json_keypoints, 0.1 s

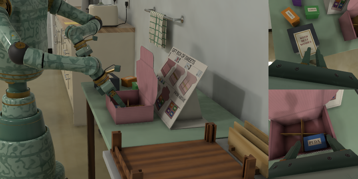R 654 -234 859, 52 30 -80, 49 -87 0, 88. L 405 96 911, 50 4 -86, 11 -99 2, 18. Base. Camera 1128 -1746 1412, -25 92 -30, 96 27 1
{"right": {"points": [592.0, -269.7, 954.7, 627.6, -187.1, 858.6, 681.2, -281.3, 858.6]}, "left": {"points": [344.8, 91.5, 1014.3, 407.0, 76.9, 910.9, 402.8, 114.9, 910.1]}, "base": [0.0, 0.0, 0.000]}

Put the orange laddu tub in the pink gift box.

{"right": {"points": [592.4, -269.8, 976.1, 628.0, -187.1, 880.0, 681.7, -281.3, 880.0]}, "left": {"points": [375.5, 139.6, 1008.7, 438.4, 97.4, 907.7, 439.4, 175.5, 905.9]}}
